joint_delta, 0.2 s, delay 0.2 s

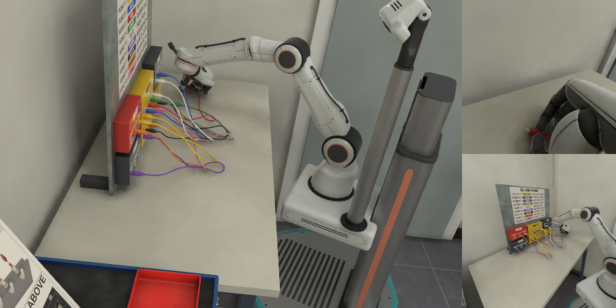R joints 1 35 78 -73 79 121, 768 -192 5, 45 -20 -87, -40 -92 0, 0, tips 24 51 153, 26 79 156, 9 61 96, -14 57 86, -30 57 78. Torso joints 310. Base. Camera -102 1474 918, 30 -78 -55, -90 -42 11

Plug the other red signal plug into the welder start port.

R478433512487542438501t501506498i501494497m500501495r500501495l500502495 B500500500
